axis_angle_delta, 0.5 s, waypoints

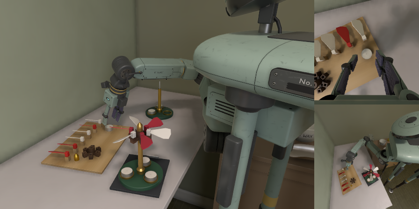R 683 119 927, 37 6 -93, 17 -99 0, 49. Base. Camera -108 551 1362, 70 -60 -39, -65 -76 1

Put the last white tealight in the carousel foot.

position: 1.2 0.0 -3.0; rotation: -0.38 -0.02 -0.92 0.1
base: 0.0 0.0 0.0
